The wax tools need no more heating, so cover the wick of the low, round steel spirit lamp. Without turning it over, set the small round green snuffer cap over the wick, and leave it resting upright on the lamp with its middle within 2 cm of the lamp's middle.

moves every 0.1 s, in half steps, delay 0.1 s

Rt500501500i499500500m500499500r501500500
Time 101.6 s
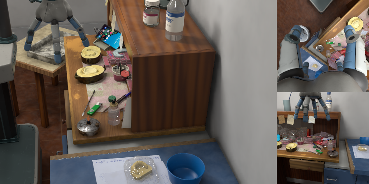C533 R438655553500600500598500519160t500407658i593500658m500593658r407500658e367598567

Rt500509501i498500500m500498500r502500500
Rt500531506i480500506m500480506r520500506
Rt500537506i480500506m500480506r520500506
Rt500537502i479500505m500479505r521500505
Rt500532497i479500503m500479503r521500503
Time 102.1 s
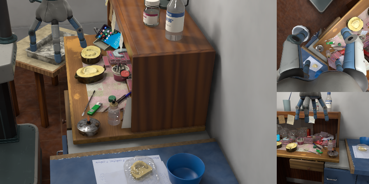C533 R438655553500600500598500519119t500439664i577500663m500577663r423500663e367598567

Rt500524495i479500502m500479502r521500502
Rt500515495i479500501m500479501r521500501
Rt500507497i479500499m500482499r518500499
Ri479500498m500487498r513500498
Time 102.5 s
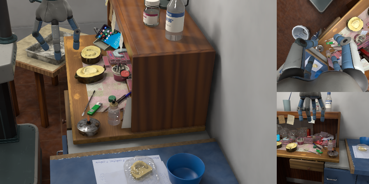C533 R438655553500600500598500519066t500468658i553500665m500553665r447500665e367598567

Ri480500497m500491498r509500498
Ri480500496m500492498r508500498
Ri480500494m500492497r508500497
Ri481500493m500493497r507500497
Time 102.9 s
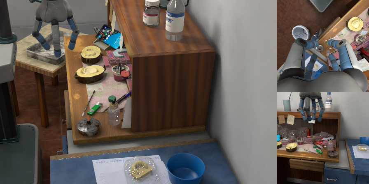C533 R438655553500600500598500519053t500469658i529500662m500541663r459500663e367598567

R504504503500498500500i481500492m500494497r506500497
R518520510499492496500i482500491m500494497r506500497
R537542518498484491500i483500490m500495497r505500497
R550560525495478487500i483500489
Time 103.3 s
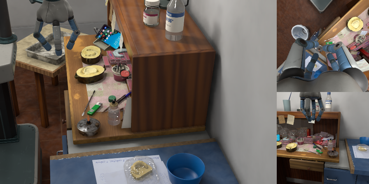C533 R441658554502600500597498523045t500469658i507500652m500533659r467500659e369598567

R557572530493474484500i484500488
R555576530489470483500i485500487
R551576529487470483500i489500489
R546570526485470483500i493500491
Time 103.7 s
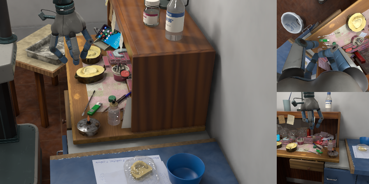C533 R452673560512599495590491542042t500469658i488500638m500531657r469500657e373600570

R540564525483470484500i495500492
R534560521481468484500i497500493
R529556520480468486500i497500493
R523550517480470486500i498500493
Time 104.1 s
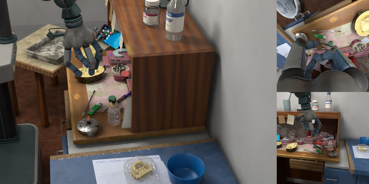C533 R461687564525596487578488562042t500469658i482500629m500531657r469500657e377602574

R521544517480470488500i498500493
R518540514478472487500
R514536513478472489500i499500497
R512532513478470489500
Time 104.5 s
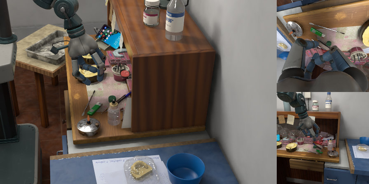C533 R466696567536591480562493578042t500469658i480500622m500531657r469500657e379604577

R510526512479474492500
R505516507487484495500
R502504502496494497500
hold
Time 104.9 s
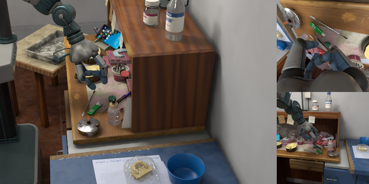C533 R468700569543587475549501587042t500469658i480500621m500531657r469500657e380605579

hold
R502502502
R509510504
R521518506
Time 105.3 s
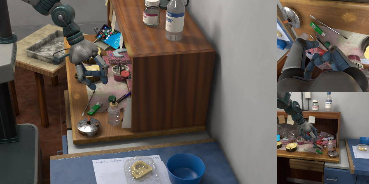C533 R468701569544587476549500587042t500469658i480500621m500531657r469500657e381605579

R529528508
R533532509
R529534506
R527534506
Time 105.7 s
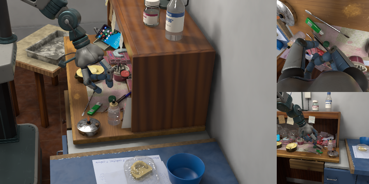C533 R474707570543587476549500587042t500469658i480500621m500531657r469500657e388610581

R520532502
R516530501
R510528500
R508524500
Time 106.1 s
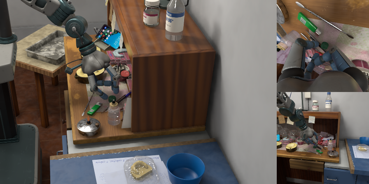C533 R478713571543587476549500587042t500469658i480500621m500531657r469500657e394614582

R505518497
R503514496e504512499
R500508498e498510498
hold
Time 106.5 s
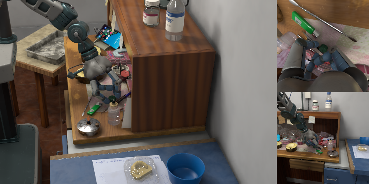C533 R479717570544587476549500587042t500469658i480500621m500531657r469500657e395617582

hold
hold
hold
Rt500513500m500492501
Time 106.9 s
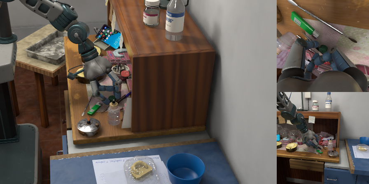C533 R479717570544587476549500587042t500469658i480500621m500531657r469500657e395616582

hold
Rm500492501
Rm500492499
Rt500503499m500489498
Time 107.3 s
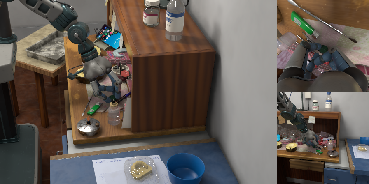C533 R479717570544587476549500587025t500481658i480500621m500524659r469500657e395616582

Rt500504498m500488497
Rt500506498m500487497
Rt500508497m500485495
Rt500510496m500483492
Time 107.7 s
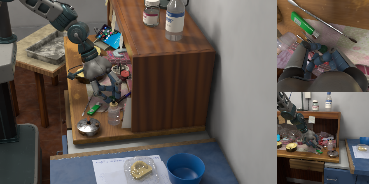C533 R479717570544587476549500587022t500480659i480500621m500521660r469500657e395616582

Rt500513494m500484492
hold
hold
R494484499
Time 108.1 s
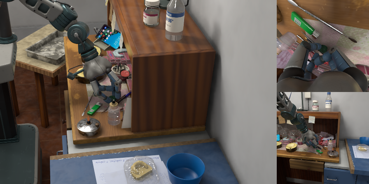C533 R479717570544587476549500587022t500481658i480500621m500521660r469500657e395616582

R488464498
R474448487
R461442472500498500500
R450448453500496500500
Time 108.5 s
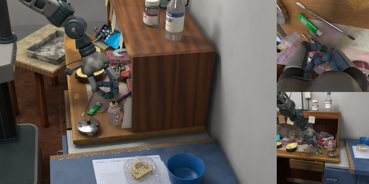C533 R475709568544587476549500587022t500481658i480500621m500522660r469500657e387610579

R447456438500492500500
R452466427500490502500
R457474420500490502500
R462482415502490500500
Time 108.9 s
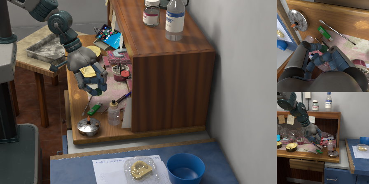C533 R465701555545586478544500590022t500481658i480500621m500522660r469500657e374604571

R469486412502490500500
R480494410500490500500
R491502414500490500500
R505514426500492500500
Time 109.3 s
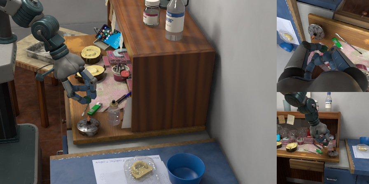C533 R459699537547587482537500593022t500481658i480500621m500522660r469500657e369604562

R514522444500494500500
R517526465
R514524480
R507514493
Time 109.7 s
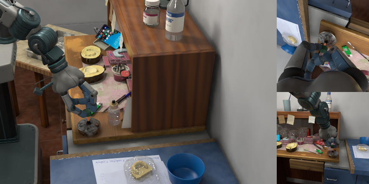C533 R462703527547587484533500594022t500481658i480500621m500522660r469500657e373608556

hold
hold
R500500500
hold
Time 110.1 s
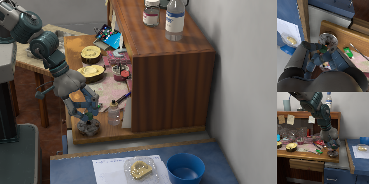C533 R462704526547587483533500594022t500481658i480500621m500522660r469500657e374609556

R500504502
R499512506503500496500
R499518506505500497500
R498518502505500497500
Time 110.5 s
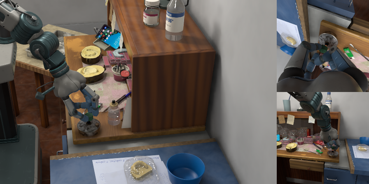C533 R462706527548586484533499594022t500481658i480500621m500522660r469500657e374610556

R500516500
R500514502502500498500
R500512500
R498510500
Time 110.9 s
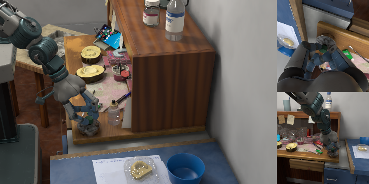C533 R462709527549586486533496594022t500481658i480500621m500522660r469500657e375611555

R498506500
R500502500
hold
R500500500
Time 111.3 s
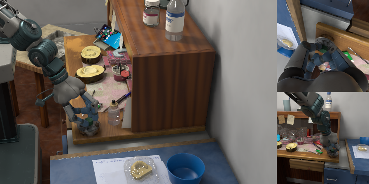C533 R462711527549586486533496594022t500481658i480500621m500522660r469500657e375611555

hold
Rt500488500m500508500
Rt500489496
Rt500489496m500508499
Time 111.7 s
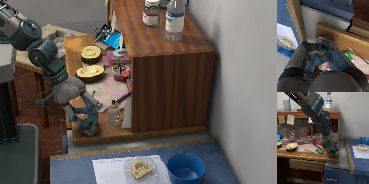C533 R462711527549586486533496594027t500477657i480500621m500523659r469500657e375611555

Rt500490498m500507499
Rt500496502m500503498
Rt500500503m500501499
hold
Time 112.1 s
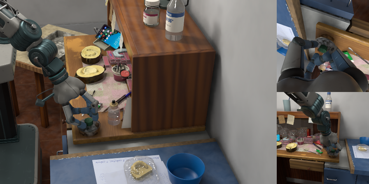C533 R462711527549586486533496594046t500466656i480500621m500531658r469500657e375611555

hold
hold
hold
R498486500
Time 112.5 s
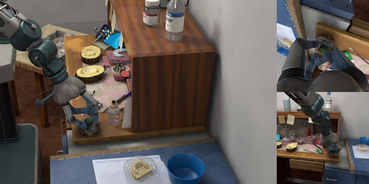C533 R462711527549586486533496594043t500469657i480500621m500531658r469500657e375611555

R494470501
R484454501
R473444501
R460440496
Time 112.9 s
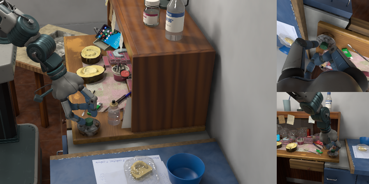C533 R460704527549586486533496594043t500469657i480500621m500531658r469500657e369607556

R451442490
R448452487
R449460488
R458468487
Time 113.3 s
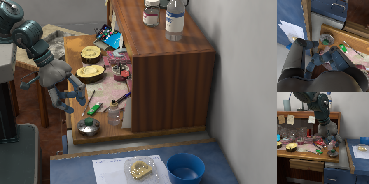C533 R450692526550586486533496594043t500469657i480500621m500531658r469500657e357601558

R464478488
R481488492
hold
hold
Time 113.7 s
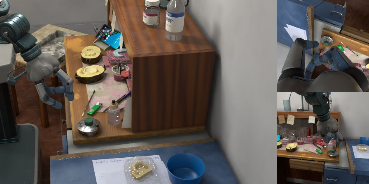C533 R444688524549586486533496594043t500469657i480500621m500531658r469500657e352599558

R500500500
hold
hold
hold
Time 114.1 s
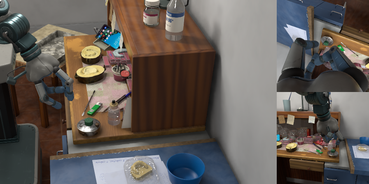C533 R444688524549586486533496594043t500469657i480500621m500531658r469500657e352599558

hold
hold
hold
hold
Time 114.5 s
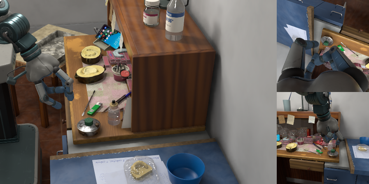C533 R444688524549586486533496594043t500469657i480500621m500531658r469500657e352599558

hold
hold
hold
hold
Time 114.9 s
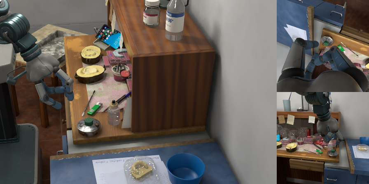C533 R444688524549586486533496594043t500469657i480500621m500531658r469500657e352599558

hold
hold
hold
hold
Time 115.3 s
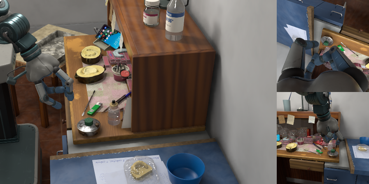C533 R444688524549586486533496594043t500469657i480500621m500531658r469500657e352599558

done
